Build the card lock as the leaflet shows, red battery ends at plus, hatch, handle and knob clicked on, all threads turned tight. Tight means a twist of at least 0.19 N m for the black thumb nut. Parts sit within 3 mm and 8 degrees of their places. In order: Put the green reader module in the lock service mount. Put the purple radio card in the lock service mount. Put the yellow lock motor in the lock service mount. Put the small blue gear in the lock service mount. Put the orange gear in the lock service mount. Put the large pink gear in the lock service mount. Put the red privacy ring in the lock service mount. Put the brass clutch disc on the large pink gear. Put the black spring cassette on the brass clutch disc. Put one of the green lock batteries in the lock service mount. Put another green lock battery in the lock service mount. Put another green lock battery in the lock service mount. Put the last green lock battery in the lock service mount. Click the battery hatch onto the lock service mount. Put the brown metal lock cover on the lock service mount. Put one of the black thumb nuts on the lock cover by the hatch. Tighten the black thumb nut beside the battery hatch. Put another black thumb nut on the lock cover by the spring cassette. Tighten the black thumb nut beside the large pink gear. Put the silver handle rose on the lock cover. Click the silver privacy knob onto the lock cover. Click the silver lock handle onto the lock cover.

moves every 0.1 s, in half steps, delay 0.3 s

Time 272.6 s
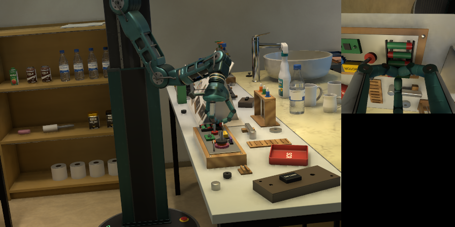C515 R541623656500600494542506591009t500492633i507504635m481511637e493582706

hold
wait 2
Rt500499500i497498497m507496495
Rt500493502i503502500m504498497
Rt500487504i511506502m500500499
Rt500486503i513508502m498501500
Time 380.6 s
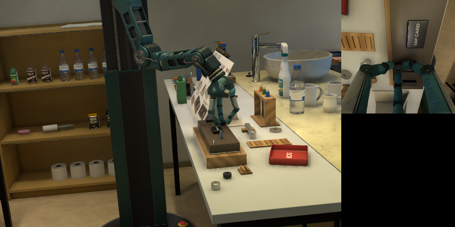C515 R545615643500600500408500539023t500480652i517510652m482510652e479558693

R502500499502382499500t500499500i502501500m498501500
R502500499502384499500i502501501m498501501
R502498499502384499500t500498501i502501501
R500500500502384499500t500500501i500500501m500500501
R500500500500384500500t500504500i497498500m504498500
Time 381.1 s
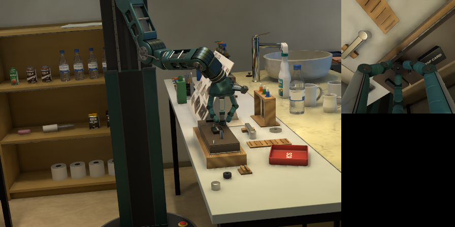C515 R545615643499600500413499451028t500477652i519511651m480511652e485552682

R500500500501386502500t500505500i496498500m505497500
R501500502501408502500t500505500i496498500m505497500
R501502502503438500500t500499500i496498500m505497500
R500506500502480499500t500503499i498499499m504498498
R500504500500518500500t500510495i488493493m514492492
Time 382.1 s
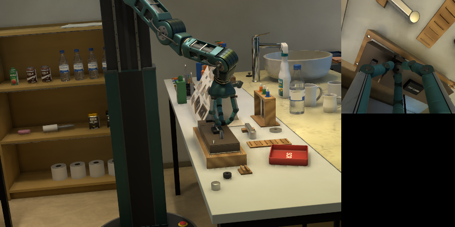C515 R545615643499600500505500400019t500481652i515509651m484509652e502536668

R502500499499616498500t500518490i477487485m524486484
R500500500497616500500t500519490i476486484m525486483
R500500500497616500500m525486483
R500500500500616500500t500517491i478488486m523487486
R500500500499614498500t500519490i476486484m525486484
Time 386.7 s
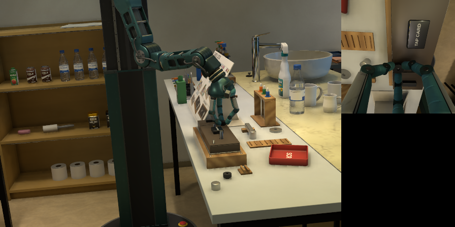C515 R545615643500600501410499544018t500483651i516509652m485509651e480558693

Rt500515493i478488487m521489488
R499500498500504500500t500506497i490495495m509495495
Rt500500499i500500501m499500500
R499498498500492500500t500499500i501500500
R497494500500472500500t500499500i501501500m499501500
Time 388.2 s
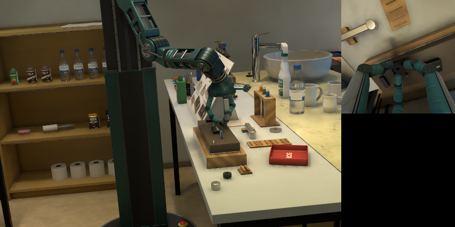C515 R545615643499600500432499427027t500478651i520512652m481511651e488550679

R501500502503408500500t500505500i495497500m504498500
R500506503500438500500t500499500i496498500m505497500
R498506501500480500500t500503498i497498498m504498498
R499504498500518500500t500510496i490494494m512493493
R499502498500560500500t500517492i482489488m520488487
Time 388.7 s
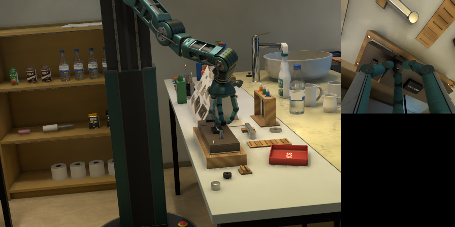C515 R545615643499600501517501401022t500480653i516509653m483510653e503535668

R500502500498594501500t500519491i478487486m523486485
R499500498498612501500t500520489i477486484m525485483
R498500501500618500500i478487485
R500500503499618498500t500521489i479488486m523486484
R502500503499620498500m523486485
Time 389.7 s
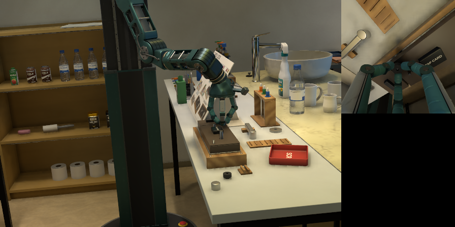C515 R545615643498600501405498468018t500481652i514508651m485509651e485553683

R501500502498562497500t500518491m525485483
R504500499497534500500
R503500498
hold
hold
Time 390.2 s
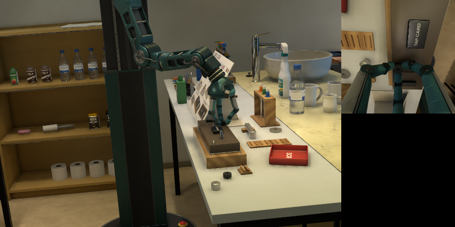C515 R545615643500600501410499544018t500482651i515509651m485509652e479558693

R499500498500502500500t500515492i478487486m520488487
Rt500506497i490494495m509495495
R499496498500488500500t500499500i500500501m499500500
R498494497500466500500t500499500i501500500
R498496497500432500500t500499500i501501500m499501500
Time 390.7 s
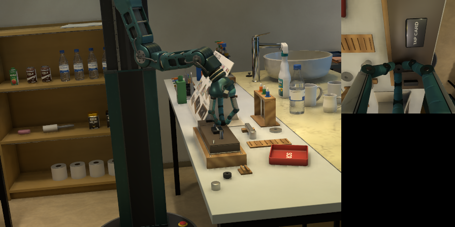C515 R545615643499600501412499547018t500483651i516509652m485508651e480558693

R499498498500404500500t500498499i501501499m499500499
R500498500502388499500t500497499i503502499m498501499
R500498500502384499500t500497500
R502500499502384499500t500498500i502501500
R502500499502384499500t500499501m498501501
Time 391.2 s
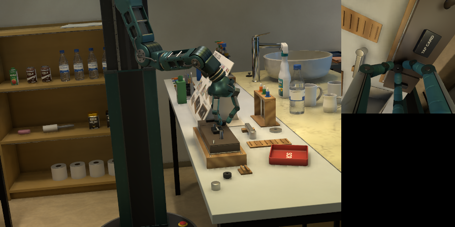C515 R545614643499600500400499496024t500480651i518511652m483510652e481556690

R502500499503384500500t500499501i501500501m498501501
R502498499503384500500t500500501i499499501m500500501
R502498499502384499500t500504501i497498501m503498501
R500500500502388499500i496497500m504498500
R500502503501414502500t500505500i495497500m505497500
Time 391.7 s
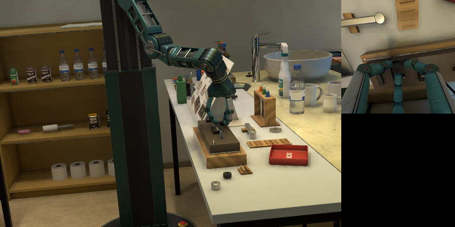C515 R545615643499600500452500412030t500477652i521512652m480512652e491547676

R500504503501446502500t500500499i495497500m505497500
R500504500500488500500t500507497i493496496m508496496
R499504498500526500500t500513494i486492491m516491490
R499502498500568500500t500518491i480489486m522487485
R499500498498598501500i481489488m521488487
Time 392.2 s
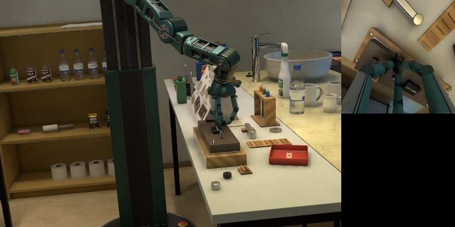C515 R545615643499600501523501403022t500480653i516509653m483510653e505533667

R499500498497612500500t500518491i479488487m523487485
R498500501499618498500t500520489i477487485m525485482
R500500503499618498500i479488486m524486483
R503500500499618498500t500522489i477487485m523486484
R500500500500620500500t500520490m524486484
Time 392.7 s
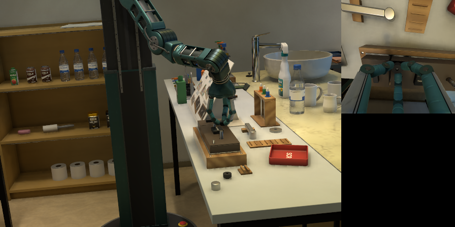C515 R545615642498600500454499411018t500480652i514508651m485509652e495543673

R498500501497620500500
R501500502497618500500
R500500497497614500500
R500500500499588498500
R501500502497556500500
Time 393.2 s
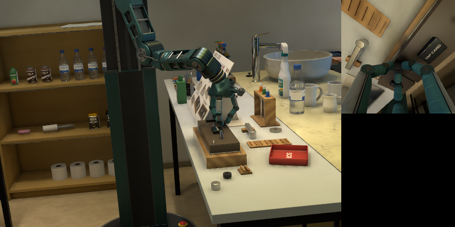C515 R545615643499600501400499493018t500482652i516509652m485509651e482555686

R503500498497528500500
hold
hold
hold
R499500498498504501500t500514493i480489489m518489489
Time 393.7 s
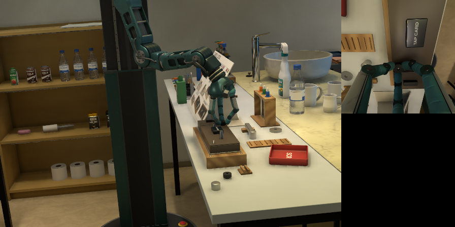C515 R545615643500600501411500546018t500483652i516509652m485508651e479558693

R499500498498502501500t500505498i493496497m507496497
R498498497500488500500t500499500i501500500m499500500
R498496497501466502500t500499500
R498496497501432502500t500498500i501501500m499501500
R499498498501402502500t500498499i502501499m499501499
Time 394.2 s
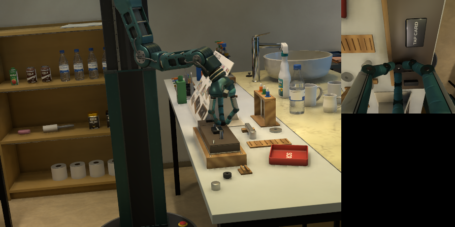C515 R545615643499600500411500546019t500483652i517510652m485509651e479558694

R499498498502386499500t500497499i503502499m498501499
R500500500502384499500t500497499i502501500
R502500499502384499500t500498500
R502500499502384499500
R502498499503384500500t500499501i501500500m498501501
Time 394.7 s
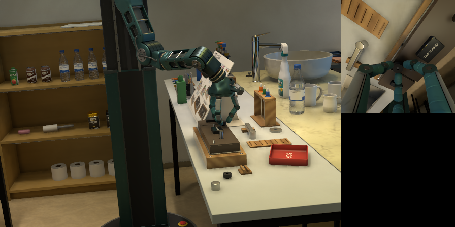C515 R545614643499600500403499475027t500478651i520511651m482510651e482555687

R500498500503384500500t500500501i499499500m500500501
R502498499503384500500t500503500i497498500m502499501
R501500502502388499500t500504501m503498501
R501502502502412499500t500504500i497498500m504498500
R500506503501446502500t500499500i497498500m504498500
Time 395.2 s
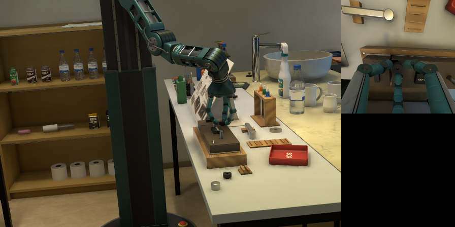C515 R545614642499600500471500404029t500477652i520512652m480511652e494544674

R500504500500488500500i497498501m501500500
R500502500500526500500i496498501
R499502498500568500500t500509497i492495496m510494495
R499502498498598501500t500517493i483490488m520488488
R498500501498614501500t500522489i476486482m527484482
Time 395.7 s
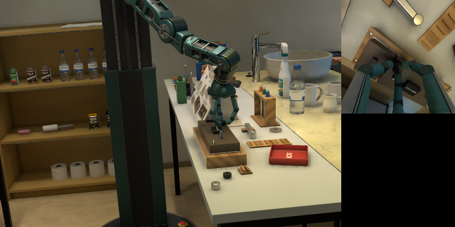C515 R545615643500600500519500402023t500478652i516509653m483510653e505533667

R498500504499618498500
R501498504499618498500i479488486m524486484
R503498500499618498500i478487485
R500500500500618500500i476486484m525486483
R498500501497618500500
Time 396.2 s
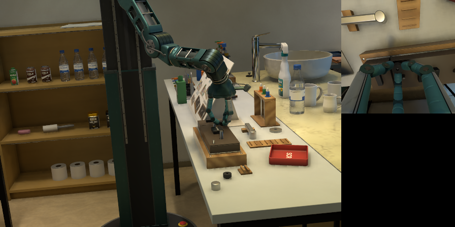C515 R545615643499600500437499422018t500481652i515509651m486508652e492547675

R503500500496618498500i478487485
R502500499497614500500
R501500502499588498500i476486484
R503500500497556500500
R503500498497528500500
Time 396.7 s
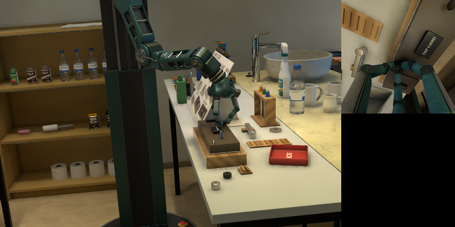C515 R545615643499600501401499513018t500483651i515509651m484509652e481556689

Rm525487484
Ri476486485m525487484
Rm525488484
Rt500514493i481489489m519491489
R499500496500504500500t500505498i493496497m507497497
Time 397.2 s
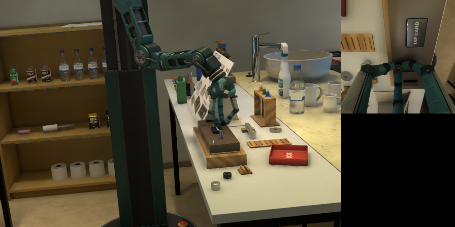C515 R545615643499600501411499546018t500483651i516509652m486508651e479558693

Rt500499500i501500500m499500500
R499496496500488500500t500499500
R499494498500466500500t500498500i501501500m499501500
R499496498500432500500t500498499i501501499m499500499
R497498500500402500500t500497500i503501500m499501499
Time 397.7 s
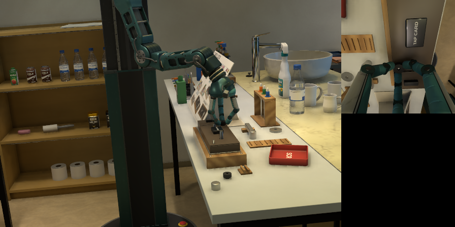C515 R545615643499600501412499547021t500482651i518510652m484509652e480558693

R499500498500386500500t500498500i502501500
R502500499502384499500
R502500499502384499500m498501500
R502500499502384499500t500498500m498501500
R502500499503384500500t500498501m498501501
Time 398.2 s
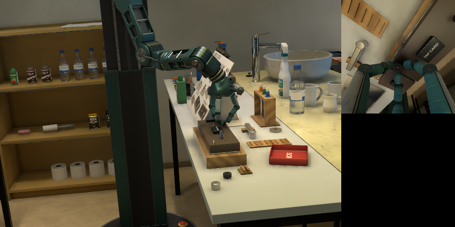C515 R545614643499600500403499475027t500478651i520512652m482510651e482555687

R502498499503386500500t500500501i498499500m501500501
R500498500500384500500t500503501i497498501m503498501
R500500500500388500500t500504500m504498500
R501502502503414500500t500504500i496498500m505497500
R501504502503446500500t500501500i498499500m501499500
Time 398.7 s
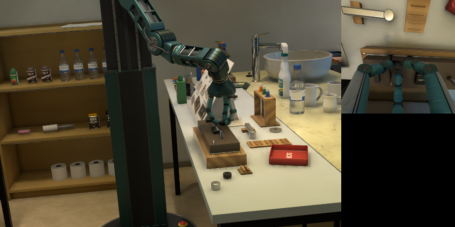C515 R545614642499600500470500404028t500477652i520511652m480511652e494544673

R498504501500488500500t500508496i490494494m511494494
R499502498500526500500t500515493i482490489m520489488
R499502498498568501500t500516492i480489487m522487486
R499500498498598501500t500513493i484491490m518489489
R497500500497614500500t500515492i482490489m521488487
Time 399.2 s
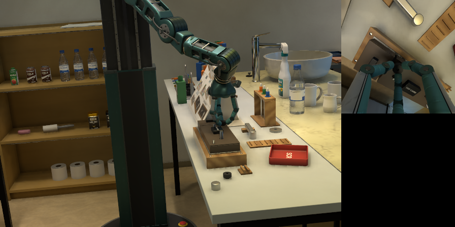C515 R545615643499600500519500402020t500481652i515509652m484509652e505533667

R497500502499618498500t500517491i480489488m523487485
R500500503499620498500t500521489i479488487m524486484
R503500500499620498500i478487486m523487485
R501500502500620500500i477487485m524486484
R500500503499618498500t500519490
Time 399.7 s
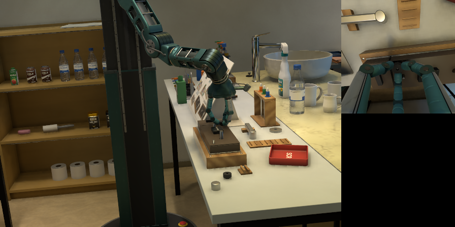C515 R545615643499600500438499422019t500481652i515509651m485508651e492546675

R501500502497618500500
R502500499497614500500
R501500502499588498500
R503500500498558497500
R504500499497528500500
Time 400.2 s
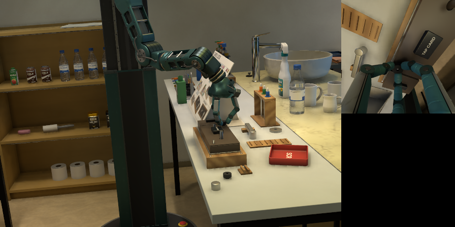C515 R545615642498600501401498512018t500482651i514508651m484509652e481556689

hold
hold
hold
R500500500500500500500
hold
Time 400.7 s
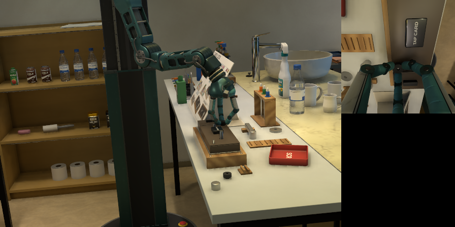C515 R545615643499600501411499546018t500482651i516509652m485508651e479558693

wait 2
Rt500515492i479488487m520489487
Rt500507497i491495495m509495495
Rt500499500i500500501m500500501
Ri501500500m499501500
Rt500498500i501500500m499501500
Rt500498500i501501499m499501499
Rt500497500i502501500m498501500
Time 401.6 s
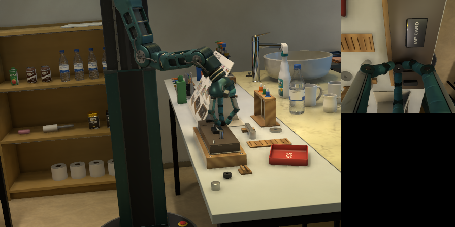C515 R545615643499600501411499545021t500481651i517510652m484509652e480558693

Ri502501500m498501500
Rt500500499
Rt500499500i502501500m497501500
Rt500498501
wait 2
R500496497500486500500
R499492496500464500500i502501501
R499492496500430500500
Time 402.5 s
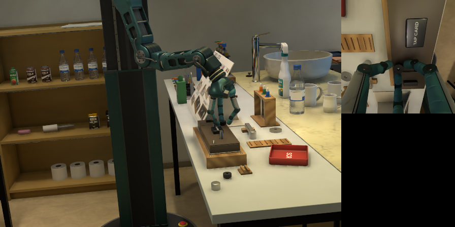C515 R545615643499600501411499546030t500476652i520512652m480512652e479558693

R499498498502400499500t500502501i498499501m501499501
R502500499502386499500t500504501i496497500m503498501
R502500499502386499500t500505500i495497500
R502502499502412499500t500506500i495497500m505497500
R502504499502442499500t500505500i495497500m505497500
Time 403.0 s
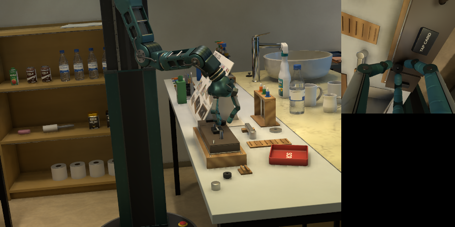C515 R545614643498600500400498503031t500476652i522512653m480512652e481556689

R499504498500472500500t500505498i494496497m507496497
R499502498500492500500t500512493i484491490m517490490
R500502500500512500500t500519489i477487484m525486483
R500500500500528500500t500513493i484491490m517490490
R500500500500534500500t500514492i482490489m519489488
